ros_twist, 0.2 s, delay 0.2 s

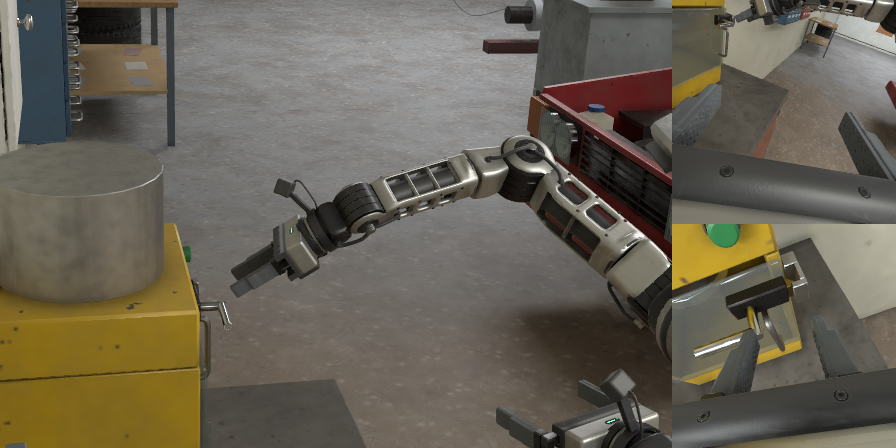R 653 -406 1173, 81 -13 -57, -16 -99 0, 49. L 367 68 1211, 27 -96 -11, -96 -28 5, 110. Camera 889 1081 1856, -23 -90 -36, -97 23 5

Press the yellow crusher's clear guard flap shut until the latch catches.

right_twist: {linear: {x: -0.071, y: 0.007, z: 0.039}, angular: {x: 0.02, y: 0.01, z: 0.00}}
right_gripper: {position: 0.110}
left_twist: {linear: {x: 0.000, y: 0.000, z: 0.000}, angular: {x: 0.00, y: 0.00, z: 0.00}}
left_gripper: {position: 0.110}
